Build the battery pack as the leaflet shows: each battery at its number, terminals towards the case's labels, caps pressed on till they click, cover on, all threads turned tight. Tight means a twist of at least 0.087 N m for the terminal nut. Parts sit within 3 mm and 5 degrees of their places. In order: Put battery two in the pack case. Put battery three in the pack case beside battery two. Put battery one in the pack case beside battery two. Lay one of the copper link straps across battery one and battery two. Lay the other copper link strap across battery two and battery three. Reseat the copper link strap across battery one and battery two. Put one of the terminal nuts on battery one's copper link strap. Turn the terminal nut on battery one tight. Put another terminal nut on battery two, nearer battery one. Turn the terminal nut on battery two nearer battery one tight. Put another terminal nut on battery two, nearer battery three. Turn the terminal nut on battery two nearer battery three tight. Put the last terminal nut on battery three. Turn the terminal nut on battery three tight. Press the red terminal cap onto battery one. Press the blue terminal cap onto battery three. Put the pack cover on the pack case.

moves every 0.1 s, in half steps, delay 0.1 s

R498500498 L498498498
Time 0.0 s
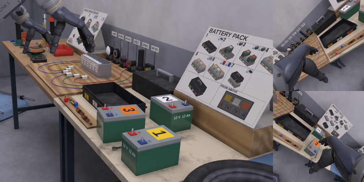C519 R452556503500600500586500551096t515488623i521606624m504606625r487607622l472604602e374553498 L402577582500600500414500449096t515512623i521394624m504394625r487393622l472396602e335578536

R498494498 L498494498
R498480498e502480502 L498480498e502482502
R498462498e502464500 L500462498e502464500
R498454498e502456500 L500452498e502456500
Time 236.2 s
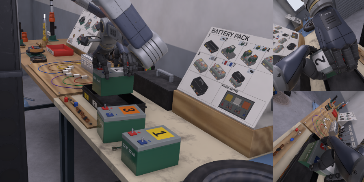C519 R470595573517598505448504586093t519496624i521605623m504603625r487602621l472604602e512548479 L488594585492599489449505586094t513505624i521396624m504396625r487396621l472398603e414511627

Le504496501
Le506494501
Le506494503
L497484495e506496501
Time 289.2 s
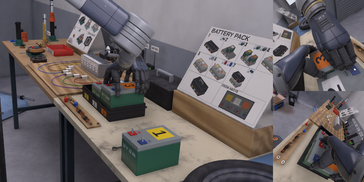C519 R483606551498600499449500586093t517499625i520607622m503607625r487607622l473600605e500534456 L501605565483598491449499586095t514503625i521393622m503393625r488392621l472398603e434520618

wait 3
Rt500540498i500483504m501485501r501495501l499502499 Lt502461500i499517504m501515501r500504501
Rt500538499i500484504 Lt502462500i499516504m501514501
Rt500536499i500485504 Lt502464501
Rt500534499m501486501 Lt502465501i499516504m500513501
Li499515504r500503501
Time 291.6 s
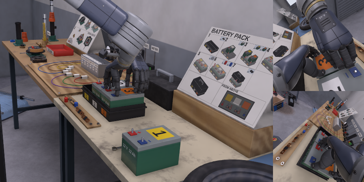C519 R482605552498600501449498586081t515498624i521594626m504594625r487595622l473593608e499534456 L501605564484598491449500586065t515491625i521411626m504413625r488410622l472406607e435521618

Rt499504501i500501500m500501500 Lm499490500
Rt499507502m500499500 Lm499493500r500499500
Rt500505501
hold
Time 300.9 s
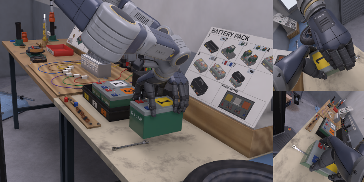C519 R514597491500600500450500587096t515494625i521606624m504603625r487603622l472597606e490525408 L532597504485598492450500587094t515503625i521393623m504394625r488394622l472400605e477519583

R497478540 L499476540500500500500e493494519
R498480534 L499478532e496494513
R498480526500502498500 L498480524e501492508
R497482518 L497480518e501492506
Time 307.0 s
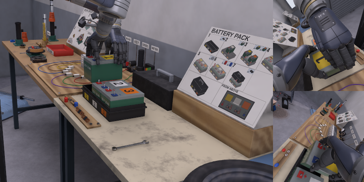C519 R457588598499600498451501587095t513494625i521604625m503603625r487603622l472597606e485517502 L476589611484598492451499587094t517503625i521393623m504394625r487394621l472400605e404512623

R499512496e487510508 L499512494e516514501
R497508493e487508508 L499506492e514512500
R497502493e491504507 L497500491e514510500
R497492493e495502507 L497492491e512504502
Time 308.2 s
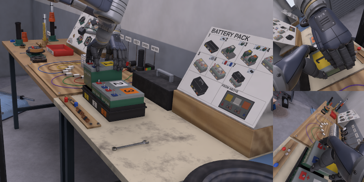C519 R457595598499600498451501587095t513494625i521604625m503603625r487603622l472597606e482521503 L476595611484598491451500587094t517503625i521393623m504394625r487394621l472400605e405516622

R504486488500502502500e503500505 L505488485496500501500
R504486488500502502500e503498505 L505488485495502503500e524506504
R502484488e501498504 L504486487e522504504
R502482490500500500500e501494504 L502484488e518502503
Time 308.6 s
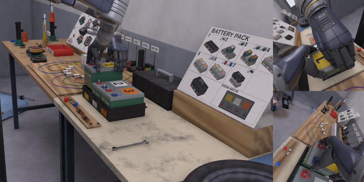C519 R458595597497600497452501588095t513494625i521604625m503603625r487603622l472597606e483522502 L477596610481598490452500588094t517503625i521393623m504394625r487394621l472400605e407517622

Re497494508 L500484490498500500500e514498502
Le514498502
L499484494498500500500
hold
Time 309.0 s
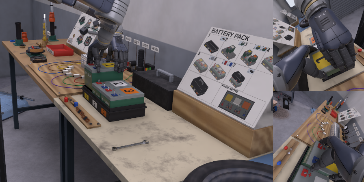C519 R458595596496600496452502588095t513494625i521604625m503603625r487603622l472597606e483522502 L477596609481598489452500588094t517503625i521393623m504394625r487394621l472400605e408517622

hold
L499482492
R497482493502502500500 L500484490498502502500
hold
R499486494 L499486492
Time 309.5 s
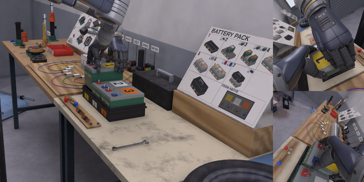C519 R458595596495600496452502588094t513494625i521604625m503603625r487603622l472597606e483522502 L477597609481598489452500588094t517503625i521393623m504394625r487394621l472400605e409517622

R499490494500500498500e492498511 L499490492
R499496496e490500511 L499496494
R497502495e490504511 L497502493
R499506494e489508508 L497504493
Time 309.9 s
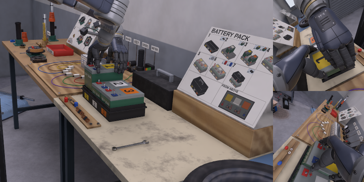C519 R458596596495600495453502588094t513494625i521604625m503603625r487603622l472597606e482522502 L477598609480597489453500588094t517503625i521393623m504394625r487394621l472400605e409518622

R499506494e486508510 L499506494
R499506494e486506510 L499506492
R499504496e488504510 L499502492498500500500
R499500496e490502511 L499498494
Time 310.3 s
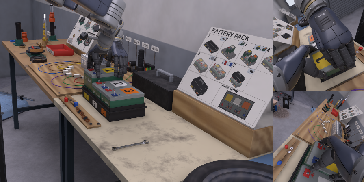C519 R458601596495600495453502588094t513494625i521604625m503603625r487603622l472597606e479525503 L477603609480597489452500588094t517503625i521393623m504394625r487394621l472400605e411520621

R499494496e494500509 L499494494
R499490496e497498508
Re497496508 L499488492
Re497496508
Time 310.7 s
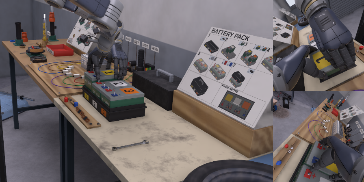C519 R458603596495600495453502588094t513494625i521603625m503603625r487603622l472597606e478526503 L477605609481597488452501588094t517503625i521393623m504394625r487394621l472400605e411522620

Re497496508
Re497494508
Re497494508
Re497494508
Rt503540501m501487500r501494501e497494508 Lt500460499i499519504m500515501r501507502
Rt503536502i500480504m501488501r501495501e497494508 Lt500464500i499517504m500513501r501506501
Rt503533503i500482504m501489501e497494508 Lt499467501i499516504
Rt503531503i500483504r501496501e497494508 Lt499469501i499515504m500512501r500505501
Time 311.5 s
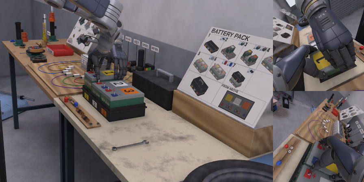C519 R458604596495600495453502588094t513494625i521603625m504602625r487603622l472597606e478526503 L477605609481597488452502588094t517503625i521393623m504394625r487394621l472400605e411522620

Rt502529503i499485503m500491500e497494508 L499486494t499471501i499514503
R502512490t502513499i500494500m500496499r500498500l500499500e495500507 Lt500479498i500508503m500510500r500504501l500501500
Rt501506499i500498499m500498499r500499500l500501500 L494514497t499513498i501508500m500514499r500519499l500511504
Rt501505499i500500499m500497500 Lt499522498i501502499m500504499r500511499l500507503
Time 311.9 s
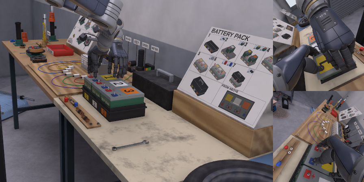C519 R457601596495600496453501588053t515519627i521583629m504591625r488598622l473595607e478524504 L477604608481597488452501588051t516475626i521409628m504410626r488403623l473405607e412522620

R500488502500500500500t501505498i500501498r500499500 L500494502500500500500t499528498i500493497m500493499r500499499l499497499
Rt501507498i500500498m500498500 Lt500518499i500490498m500488500l500494498
Ll499493497
Rt500503499i500499499r500499500 Lt500503500m500498500
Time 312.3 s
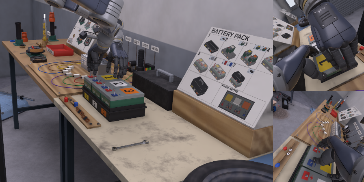C519 R457600597495600496453501588046t516525625i520582628m504589625r488597622l472596607e479523504 L477604609481597488452502588083t515502624i521404625m504404625r488403622l473405607e412522620

hold
R499510494t499482499i500504498m500497500r500490500l499495502
Rt499473499i501512498m500505500r500497499l500499500
Rt500473500i501515499m500509500r500503499l500503499
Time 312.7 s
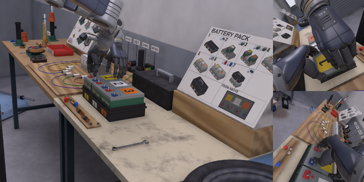C519 R457601597495600496453501588049t515521625i521583626m504588625r488592622l472593608e479524504 L477604608481597488452501588085t515503624i521404625m504403625r488402622l473406607e412522620

Rt500473499m500509500
Rt500489499i500505500
Rt500498500
R499488496 L498492498
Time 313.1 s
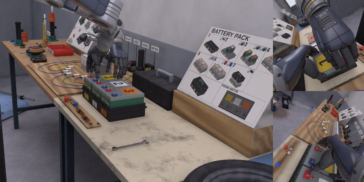C519 R457602597495600496453501588087t515495624i521596626m504597625r488597622l473597606e478524504 L477604608481597488452501588085t515503624i521404625m504403625r488402622l473406607e412522620

R499472494 L498486498
R501476494t500501500 L498488498
R501490496
R497496495500502500500
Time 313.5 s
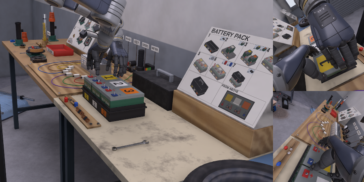C519 R458598596495600496453501588085t515497625i521597626m504597625r488598621l473597606e481523503 L477602608481597488452501588085t515503624i521404625m504403625r488402622l473406607e411521621

R496496497
R498498498
hold
hold
L501494494
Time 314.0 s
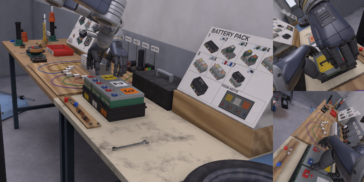C519 R457598596495600496454501589085t515497625i521597626m504597625r488598621l473597606e481523503 L477602608481597488452501588085t515503624i521404625m504403625r488402622l473406607e411521621

L509482485502502500500
L519464471504506503500e510500500
L529444456506508503500e514504498
L537426447510510502500e516500501
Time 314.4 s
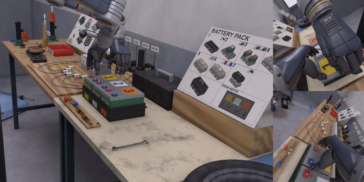C519 R457598596495600496454501589085t515497625i521597626m504597625r488598621l473597606e481523503 L481597604479597490455499589085t515503624i521404625m504403625r488402622l473406607e412521621

L538412443516510501500e522498502
L533404445520506499500e522496502
L530402450523502496500e522496502
L525408458526500492500e522498500
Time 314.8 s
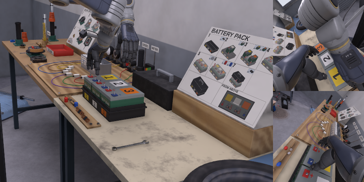C519 R458598596495600496454501589085t515497625i521597626m504597625r488598621l473597606e481523503 L489577593479598504460488591085t515503624i521404625m504403625r488402622l473406607e415520621

L518418464524496490500e520498499
L512432474520494489500e516500499
L507450481516494490500e510500500
L504472488509496493500e508498499
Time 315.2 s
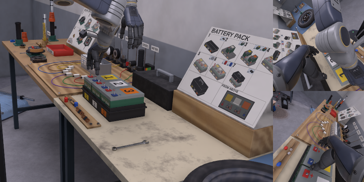C519 R457598596495600496454501589085t515497625i521597626m504597625r488598621l473597606e481523503 L493561588486597521456476586085t515503624i521403625m504403625r488402622l473406607e419520621

L501490494
hold
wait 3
L497498495
L497500493
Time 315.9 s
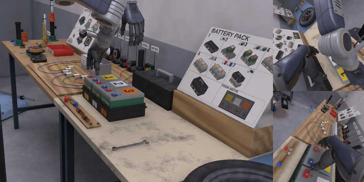C519 R457598596495600496454501589085t515497624i521597626m504597625r488598621l473597606e481523503 L494559587488597523454474585085t515503624i521403625m504403625r488402622l473406607e420519621

L497500493
hold
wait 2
R501498496
R505500493500500498500
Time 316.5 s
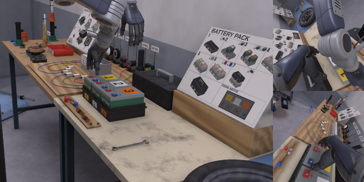C519 R457598596495600496454501589085t515497625i521597626m504597625r488598621l473597606e481523503 L494559586488597523454474585085t515503624i521403625m504403625r488402622l473406607e420520621

R512502486498502498500
R524506480497502495500
R533508473497502493500
R540510466495504493500
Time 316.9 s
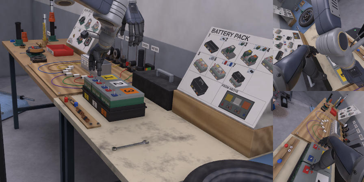C519 R461599594497600495455503589085t515497625i521597626m504597625r488598621l473597606e483523501 L494559586488597523454474585085t515503624i521403625m504403625r488402622l473406607e420520621

R549510459493508493500
R556510453493510493500
R560510445493512495500
R563510437491514494500e532508451
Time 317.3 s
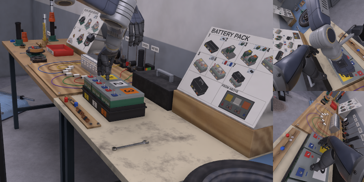C519 R472601586502600491460509591085t515497624i521597626m504597625r488598621l473597606e490523495 L494559586488597523454474585085t515503624i521403625m504403625r488402622l473406607e420520621

R568508430489516494500
R569508424488520496500
R569508416488522496500
R568510406489524494500
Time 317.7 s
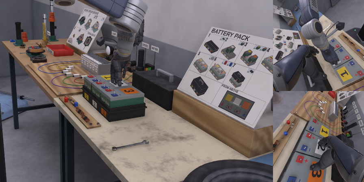C519 R487603571504599483472517595085t515497624i521597626m504597625r488598621l473597606e498524482 L494559586488597523454474585085t515503624i521403625m504403625r488402622l473406607e420520621

R568514396487526494500
R565518389485528495500m499497501
R560522382485528495500e512512415
R553524377483530495500i499495501m499496502e504512412
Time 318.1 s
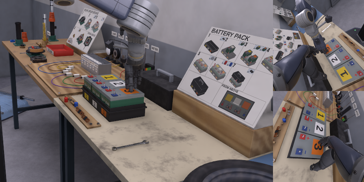C519 R502603551503598478491522597088t515497624i522601625m505599624r488598621l473597606e505524463 L493559586488597523454474585085t515503624i521403625m504403625r488402622l473406607e420520621

R545524372481532495500i498492502
R540522371481534495500i498488502
R528512381485536495500i498491502m500500499
R516494393491536494500i500499500m500501499
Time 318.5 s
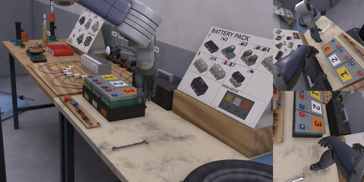C519 R512606525500596471515528595084t515497624i521596626m504596626r488598621l473597606e504526441 L494559586488597523454474585085t515503624i521403625m504403625r488402622l473406607e420520621

R507488398495536493500i500502500
R500484403499536494500i501502500
R495482410501536494500
R491480417503536494500
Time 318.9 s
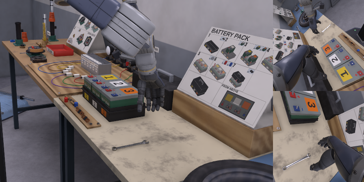C519 R515604503496595469542529586085t515497624i521596626m504596625r488598621l473597606e498527420 L494559586488597523454474585085t515503624i521403625m504403625r488402622l473406607e420520621

R490478425505534495500e451498431
R487474433507534495500e448496437
R483470441507534493500e442500444
R482470448507534493500e441504452
